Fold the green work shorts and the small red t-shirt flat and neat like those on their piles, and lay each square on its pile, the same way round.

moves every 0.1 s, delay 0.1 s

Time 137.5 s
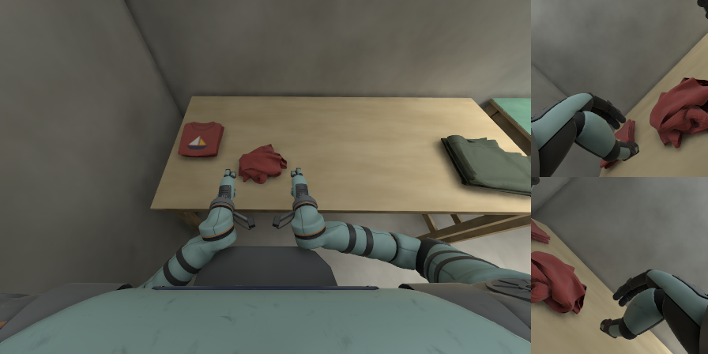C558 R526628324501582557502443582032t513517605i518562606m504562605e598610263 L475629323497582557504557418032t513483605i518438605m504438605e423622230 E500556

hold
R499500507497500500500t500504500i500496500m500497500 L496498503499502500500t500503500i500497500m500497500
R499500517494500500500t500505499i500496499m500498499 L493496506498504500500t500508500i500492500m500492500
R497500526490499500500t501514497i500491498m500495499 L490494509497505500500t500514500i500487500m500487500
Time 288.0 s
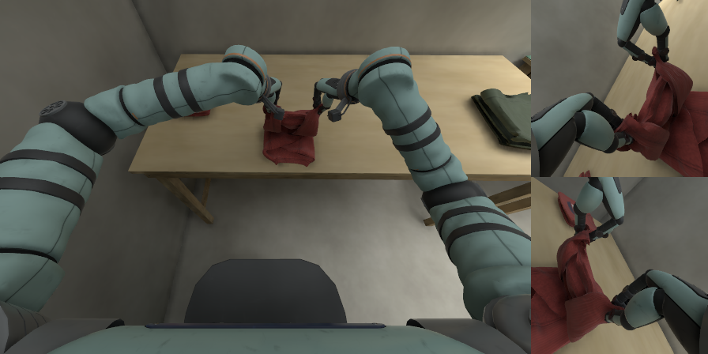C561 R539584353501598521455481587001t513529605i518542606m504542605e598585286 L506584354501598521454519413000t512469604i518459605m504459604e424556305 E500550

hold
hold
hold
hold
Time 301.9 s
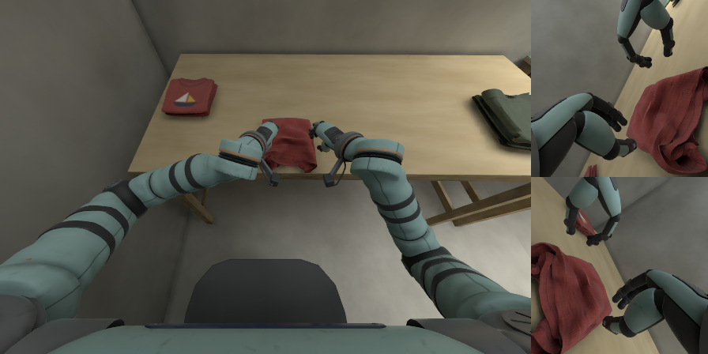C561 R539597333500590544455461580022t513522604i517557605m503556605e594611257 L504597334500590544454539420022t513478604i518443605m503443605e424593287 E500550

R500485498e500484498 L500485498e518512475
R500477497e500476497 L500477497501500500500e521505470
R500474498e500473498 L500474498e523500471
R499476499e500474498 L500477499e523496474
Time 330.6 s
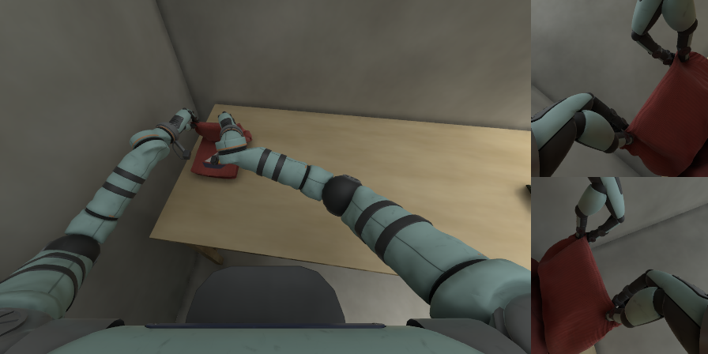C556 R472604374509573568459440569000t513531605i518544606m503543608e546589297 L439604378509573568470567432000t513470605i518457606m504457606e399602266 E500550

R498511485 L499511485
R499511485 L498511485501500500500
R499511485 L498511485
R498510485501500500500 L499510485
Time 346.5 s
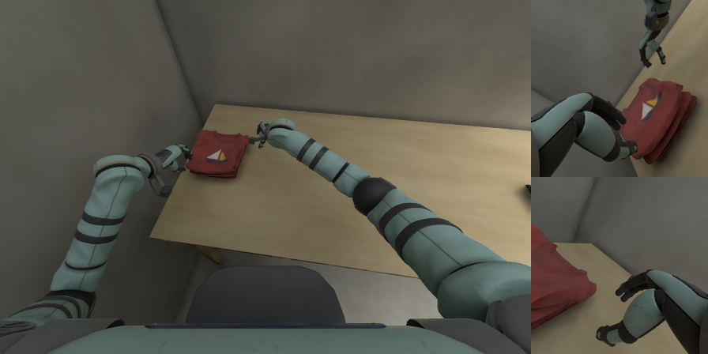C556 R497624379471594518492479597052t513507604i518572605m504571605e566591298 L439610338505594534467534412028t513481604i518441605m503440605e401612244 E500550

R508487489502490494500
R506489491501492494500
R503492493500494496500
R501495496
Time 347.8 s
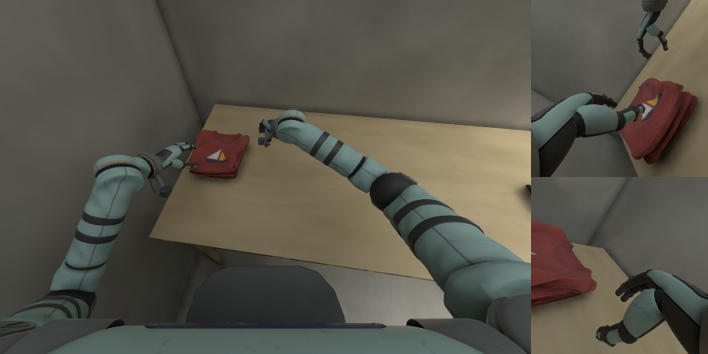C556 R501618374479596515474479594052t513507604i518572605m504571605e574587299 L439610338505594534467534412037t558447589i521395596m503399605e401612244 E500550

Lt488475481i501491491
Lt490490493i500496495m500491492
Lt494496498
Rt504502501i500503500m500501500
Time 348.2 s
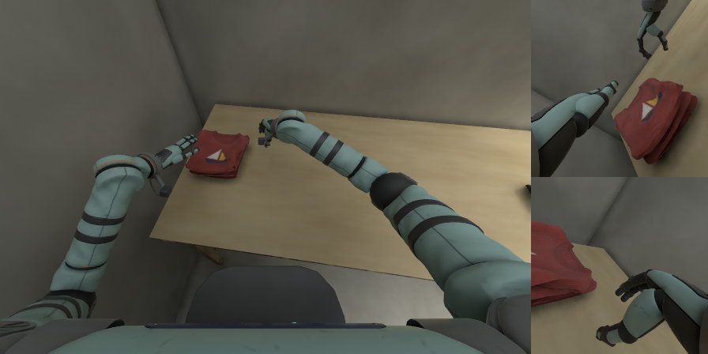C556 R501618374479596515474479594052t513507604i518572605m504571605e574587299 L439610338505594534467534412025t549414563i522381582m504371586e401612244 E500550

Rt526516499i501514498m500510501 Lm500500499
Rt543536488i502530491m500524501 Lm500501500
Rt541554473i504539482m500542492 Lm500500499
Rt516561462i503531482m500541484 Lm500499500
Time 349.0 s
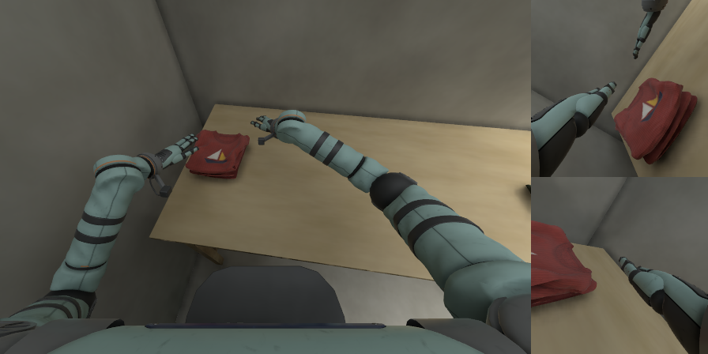C556 R501618374479596515474479594025t551585562i522618584m503627588e574587299 L439610338505594534467534412025t547413563i522380581m504371585e401612244 E500550

R498500498501501499500 L501501502
R494501496502502498500t498501500 L501503506500499499500m500500499
R490502494504503498500 L501505511500497499500
R486502491505505497500 L501508517500496499500m500501500
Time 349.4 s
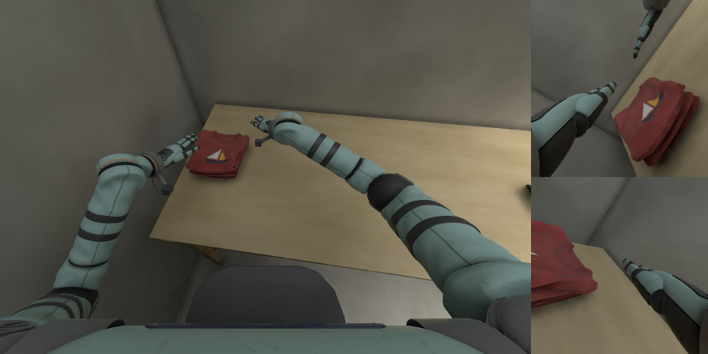C556 R499618373481596518475478594025t547587563i522620582m503629586e573588298 L439611340505594534468534412025t547413563i522380581m504371586e402612245 E500550

R483503490506506496500 L501509520499496499500
R481504489507507496500 L501510523499496499500
R480505489507507496500 L501510524500496499500m500499500
R480506489507507496500 L502510523500495499500m500499500
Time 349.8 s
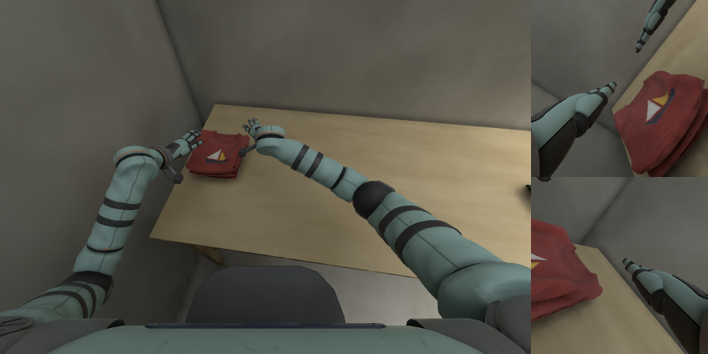C556 R492619369488595529483470594025t547587562i522620582m503629586e565593296 L439616350505594533474533409024t547413563i522380581m504372586e406613252 E500550

R481506489506506497500 L502510523500495499500
R481506489505505497500e479504496 L501511524500496499500
R481507489503503498500e481502497 L501510524500496499500
R482509490e483502496 L502510524500495499500
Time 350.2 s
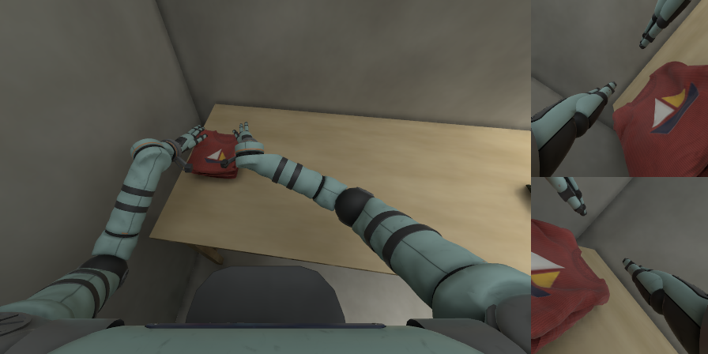C556 R483622365496593537489463592025t547587562i522620582m503629586e555596293 L440620361504594533481533407025t547413563i522380581m504371586e411613259 E500550

R484509491e485501495 L502510523500495499500
R485509491e486501496 L502509521500496499500
R487508492e488500497 L501507518500496500500
R490506494 L501506514500497500500
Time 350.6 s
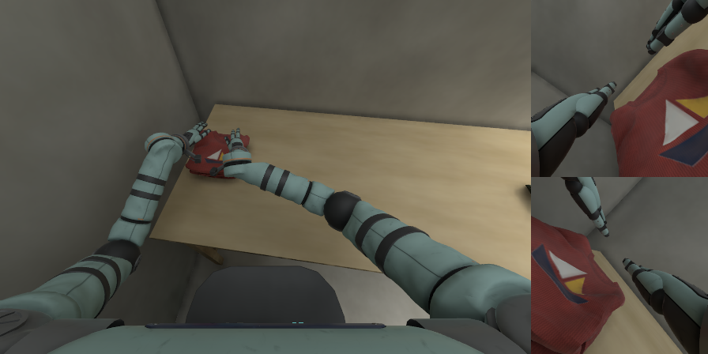C556 R476626362496593537490463592025t547587562i522620582m503629586e548597291 L440625372504595532488532406025t547413563i522380581m504371586e416612267 E500550

R494504496501500500500 L501504508
hold
hold
hold
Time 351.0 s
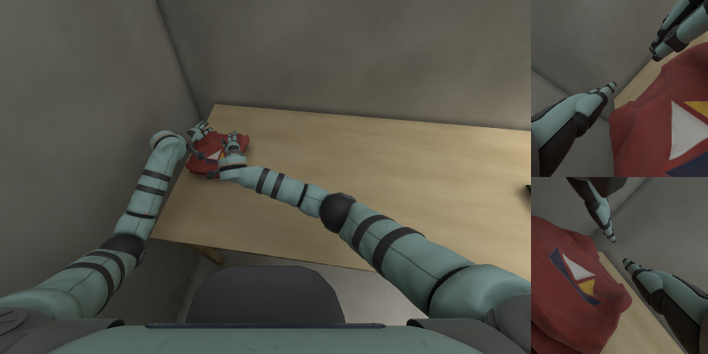C556 R473628361496592538490462592025t547587562i522620582m503629586e546597291 L440627375503595532490532406025t547413563i522380581m504371586e419611270 E500550

R500500499
R500501499 L500501500
R501503499 L499503500
R503505499 L499505500
R504507499 L499507501
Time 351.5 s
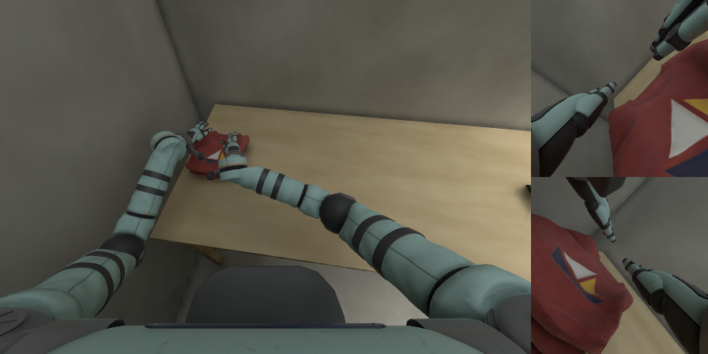C556 R474629360496592538490462592025t547587562i522620582m503629586e546597290 L440628375503595532490532406025t547413563i522380581m504371586e419611270 E500550

R503508499 L498508501
R503509499 L498509500
R502510499 L499510500
R501510499 L500510500
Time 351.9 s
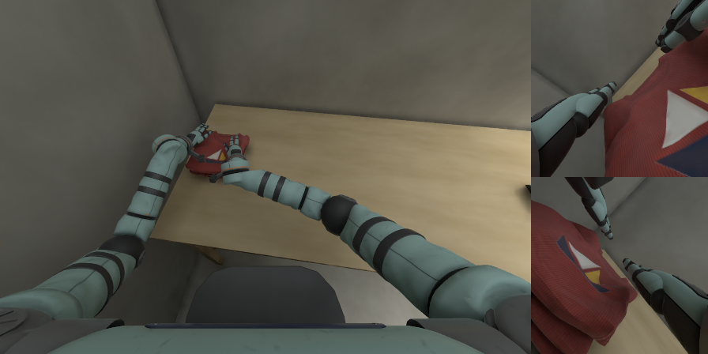C556 R475633360496592538490462592025t547587562i522620582m503629586e547598290 L439631376503595532490532406025t547413563i522380581m504371586e418611270 E500550

R501510499 L501511499
R501511499 L501511499
R500510499 L500510499
R500509499 L500509499
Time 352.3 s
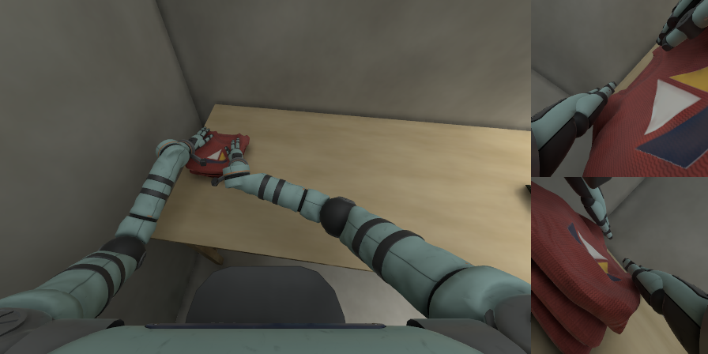C556 R475637360496592538490462592025t547587562i522620582m503629586e546599289 L439636376503595532490532406025t547413563i522380581m504371586e419611269 E500550

R501508499 L501508499
R501506499 L501506499
R501504499 L501503499
hold
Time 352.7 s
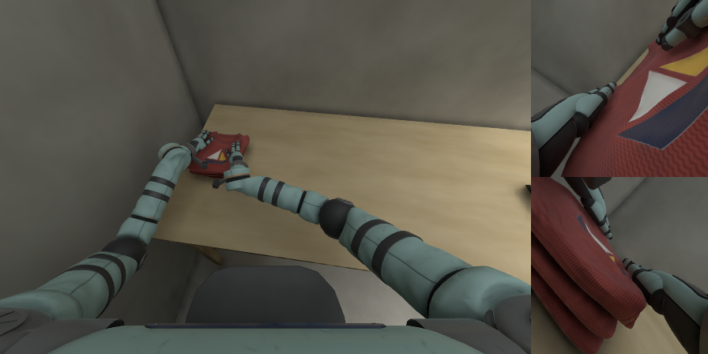C556 R475641360496592538490462592025t547587562i522620582m503629586e545599288 L439640376503595532490532406025t547413563i522380581m504371586e419612269 E500550

hold
L500500499
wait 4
R500496499 L501496499m500501500
R500492499 L501491499
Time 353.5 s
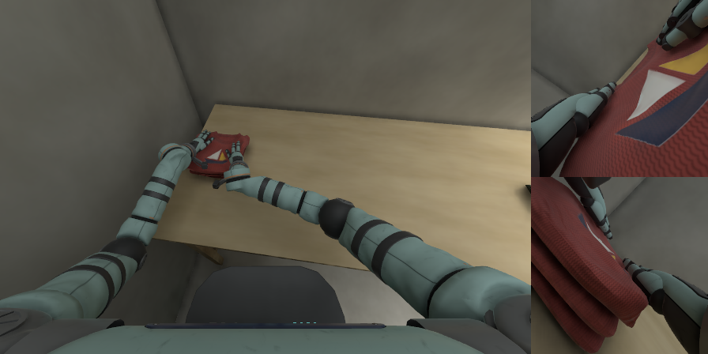C556 R475641360496592538490462592025t547587562i522620582m503629586e545599288 L439640376503595532490532406025t547413563i522380581m504371586e419612269 E500550

R501488499e503496505 L500487500
R501485500e503496506 L500485499m500499500
R500483499 L501483499
R499482499 L501482499
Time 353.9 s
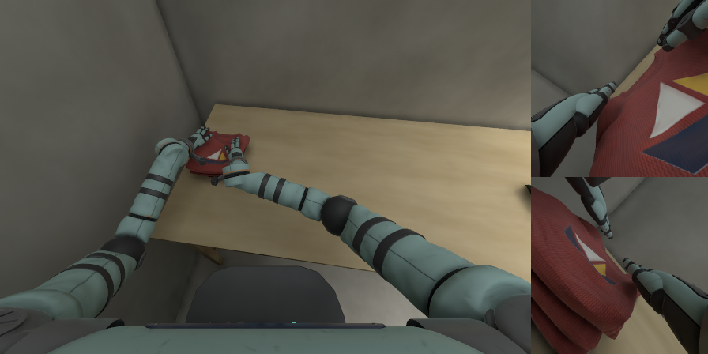C556 R475635360496592538490462592025t547587562i522620582m503629586e546598289 L439634376503595532490532406025t547413563i522380581m504371585e419611269 E500550

R498482499 L502482498m500500499
R497484499 L502483497m500501500
R497487500 L502486497
R498491500 L503491498m500501500
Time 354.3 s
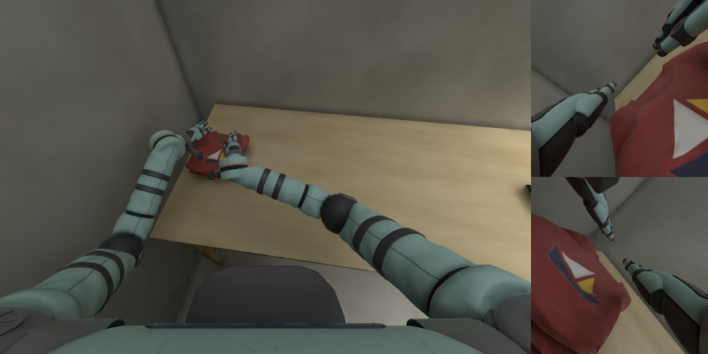C556 R474627360496592538490462592025t547587562i522620582m503629586e546597290 L440626375503595532490532406024t547413563i522380581m504373588e418610270 E500550

R499495499 L502495499m500501500
Lm500497496
hold
hold
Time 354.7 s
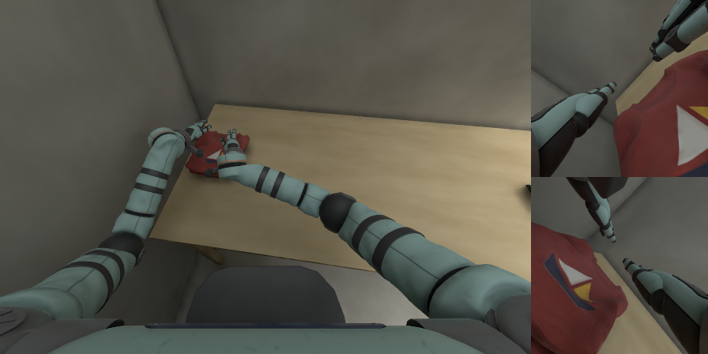C556 R473625360496592538490462592025t547587562i522620582m503629586e545597291 L440624375503595532490532406023t547413563i522380581m504375590e418610271 E500550

R506494496 L502494496
R513487493 L504486492
R519481489e519505500 L507478489501501500500
R524478487 L510474487500502500500m500501500
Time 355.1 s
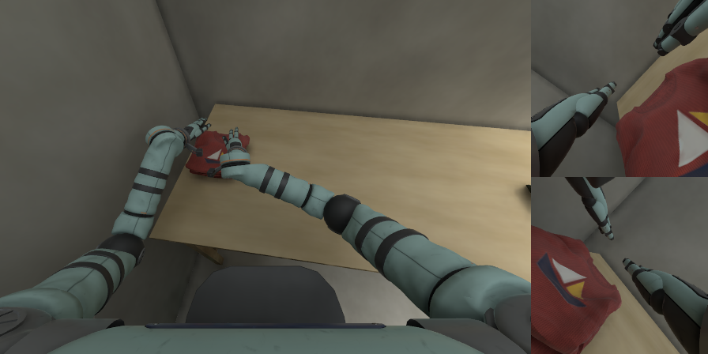C556 R477621358496592538489462592025t547587562i522620582m503629586e548598290 L441620373503595532490532406024t547413563i522380581m504374589e418610270 E500550

R527478487 L512476486500502500500m500497497
R531480488 L514481486500502500500
R533485490499499499500 L517487486500503500500
R535490491499498499500e530504495 L519491486499504500500m500500499
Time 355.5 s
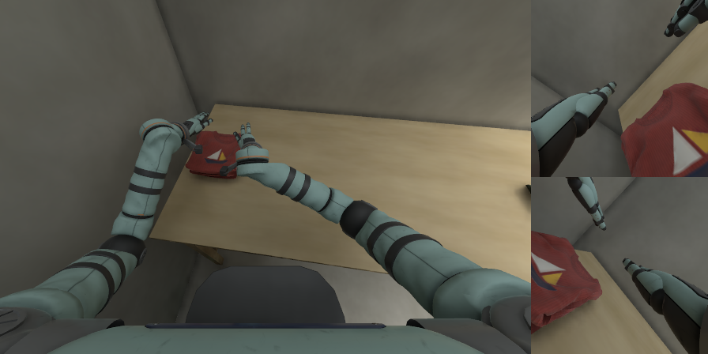C556 R489612353496592538489462592025t547587562i522620582m503629586e559602288 L447610367504594533487533406024t547413563i522380581m504372588e419611270 E500550

R536493492499498500500e533503495 L520494486499505500500m500500499
R536494493498498500500e532502494 L521495487499505500500
R536494493498497499500e532500493 L523496487499504500500m500501500
R537495492498497499500e534498491 L524496487499504500500m500497496
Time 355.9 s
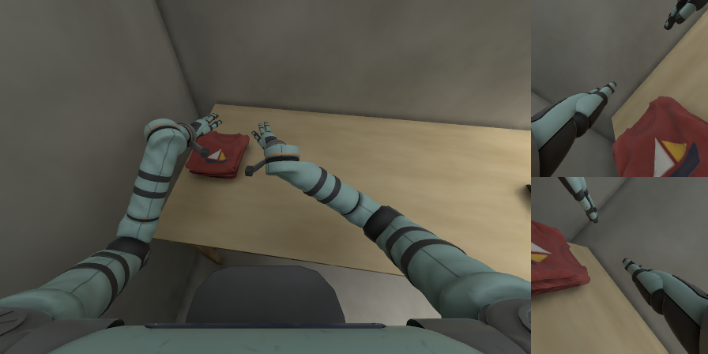C556 R505609350494593536485464592025t547587562i522620582m503629586e573604286 L456607361506595531480532407023t547413563i522380581m504374590e421612270 E500550

R538495492498497499500 L526496486499504500500
R538495493 L527496486499504500500
R539496493499498500500 L529497487499505500500
R539497493498497500500 L530497487499505500500
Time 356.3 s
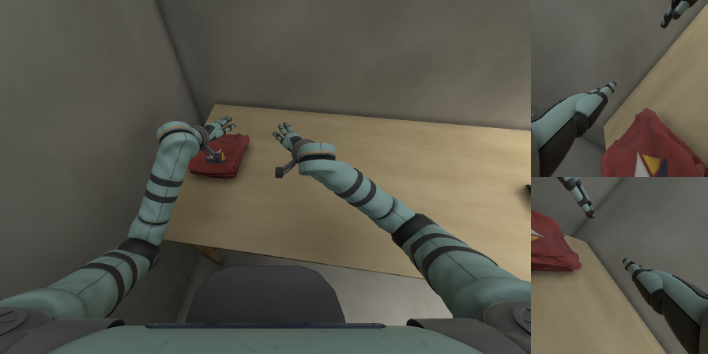C556 R522606347494594533481466592025t547587562i522620582m503629586e588603281 L468606356508595529474530408023t547413563i522380581m504374589e426613270 E500550

R540497493498497499500e540485485 L532497487500504500500
R541497493498497499500 L534497487500504500500e508498506
R542497493498497500500 L535498487499505500500e507496508
R542498493499497500500 L536499487499505500500e508495510
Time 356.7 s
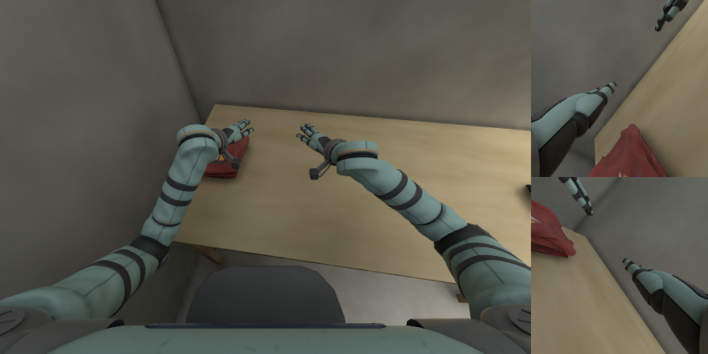C556 R540605344493595530476469592025t547587562i522620582m503629586e606597273 L482604350509596528468530410023t547413563i522380581m504374589e432614272 E500550

R544499493499498499500 L539498488499504500500e507492514
R544499493498498499500 L539499488499504500500e505489517
R542499494498497500500 L538499489499505499500e507489516
R538499494499497500500 L536500490499504499500e507488517
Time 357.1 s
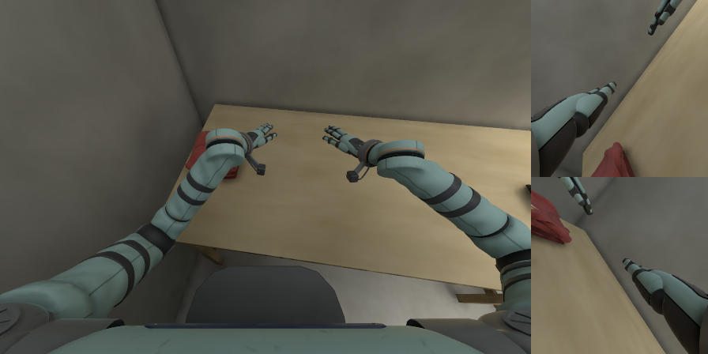C556 R559604341492596528472471591025t547587562i522620582m503629586e622587261 L500604345510596526462528412023t547413563i522380581m504374589e435610277 E500550

R531499495 L530500492500503500500e504487517
R523500496499499499500 L521500494500502500500e502488514
R511500498 L510499496e501493508
R502500499
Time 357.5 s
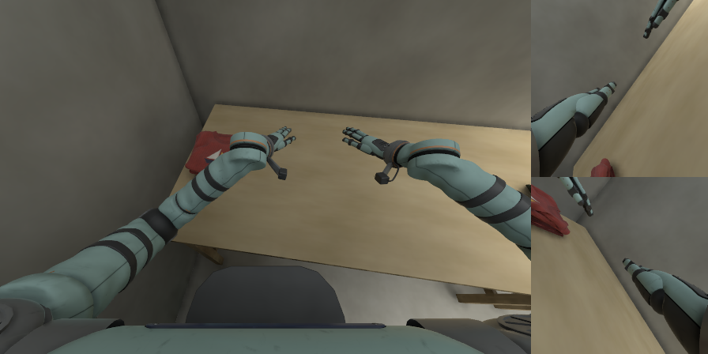C556 R572604340492596527469472591025t547587562i522620582m503629586e630577251 L512604342511596525459528413023t547413563i522380581m504374589e437605284 E500550

L499500499
hold
L500500499500501500500
hold
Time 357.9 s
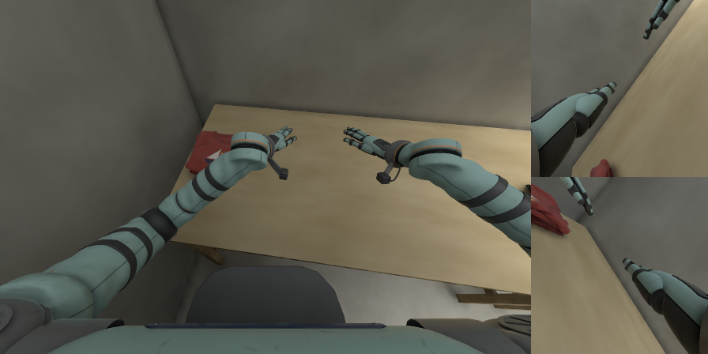C556 R572604340492596526469472591025t547587562i522620582m503629586e631576251 L512604342512596525459528413023t547413563i522380581m504374589e438605285 E500550

Lt502501501i500501502
Lt515516510i499508509m500503502
L499500499t518540524i497515514m500511508
Lt500564536i496522517m500524513
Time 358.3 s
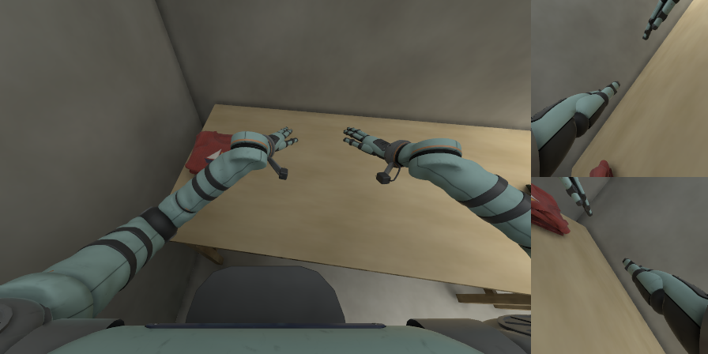C556 R572604340492596526469472591025t547587562i522620582m503629586e631576251 L512604342512596525458528414027t556420568i522384587m504377592e437604285 E500550

Lt464576533i497522514m500532512
Lt454562518i498517509
hold
Lt483518497
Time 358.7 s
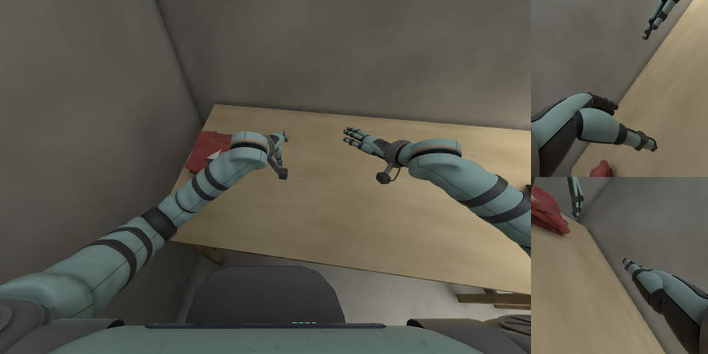C556 R572604340492596526469472591025t547587562i522620582m503629586e631576251 L512604342512596525458528414078t527499606i518408603m504408605e437604285 E500550

Lt494508498
Lt494503499
Rt503498501i500498502
Rt516482511i498491509m500494506
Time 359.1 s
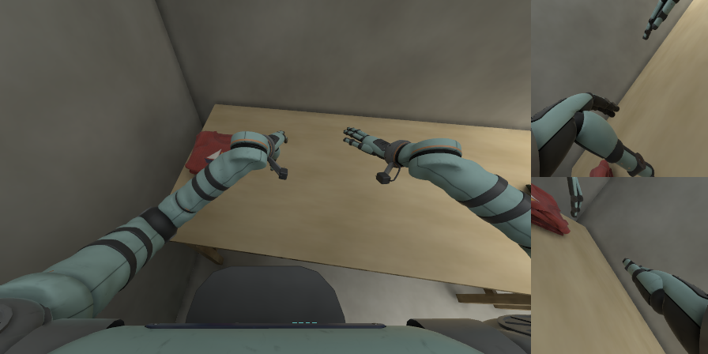C556 R572604340492596526469472591025t547587562i522620582m503629586e631576251 L512604342512596525458528414080t515510603i518410604m504410606e437604285 E500550

Rt517457527i497480517m500483513
Rt497434538i496474519m500469517
Rt460423532i497481512m500468513
Rt454442518i498487507
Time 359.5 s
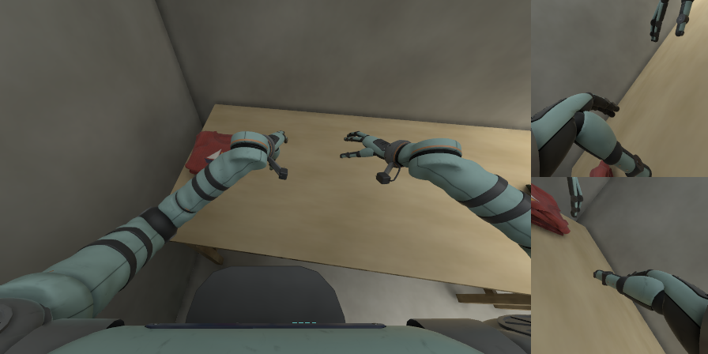C556 R572604340492596526469472591051t560538594i519598600m504605602e631576251 L512604342512596525458528414080t513510603i518410604m504410606e437604285 E500550

Rt463465503
Rt483483497
Rt491493498
Rt496497499
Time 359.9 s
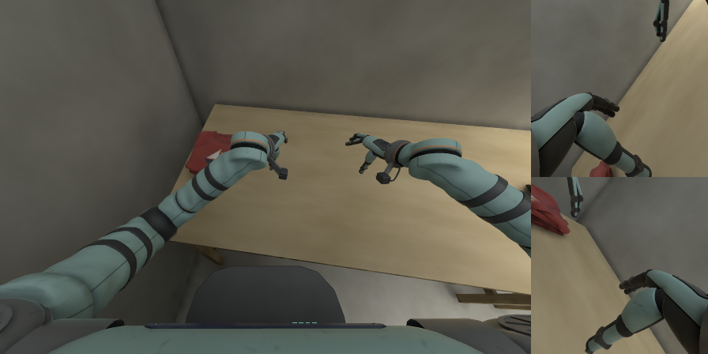C556 R572604340492596526469472591081t516491604i518588604m504590605e631576251 L512604342512596525458528414080t513510603i518410604m504410606e437604285 E500550

hold
hold
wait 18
B498499498
B490497491
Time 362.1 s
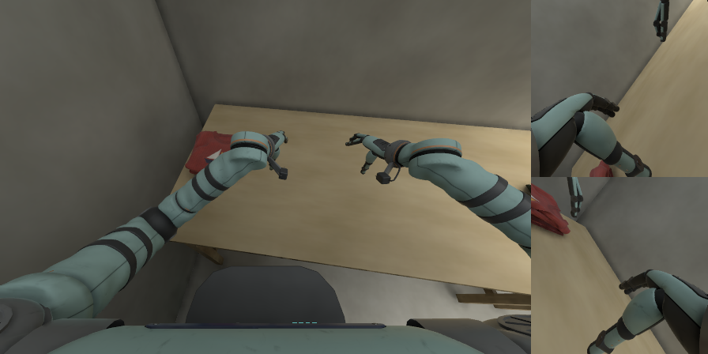C556 R572604340492596526469472591081t513490603i518588605m504590605e631576251 L512604342512596525458528414080t513510603i518410604m504410606e437604285 E500550

B478494479
B466490467
B456488457
R502499496 B448486449
